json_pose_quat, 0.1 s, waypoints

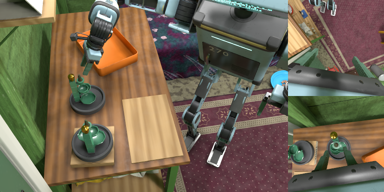R 514 -501 1024, 35 -29 -89, -65 -76 -1, 45. L 440 263 1124, 0 0 -100, 0 100 0, 110. Base. Camera 1113 160 1880, -54 -33 -77, -52 85 0
{"right": {"position": [0.514, -0.501, 1.024], "rotation": [0.079, 0.911, -0.340, 0.220], "gripper": 0.045}, "left": {"position": [0.440, 0.263, 1.124], "rotation": [0.000, 0.000, 1.000, 0.000], "gripper": 0.110}, "base": [0.000, 0.000, 0.000]}

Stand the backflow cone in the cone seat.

{"right": {"position": [0.480, -0.472, 1.056], "rotation": [0.082, 0.910, -0.344, 0.216]}, "base": [0.000, 0.001, 0.001]}
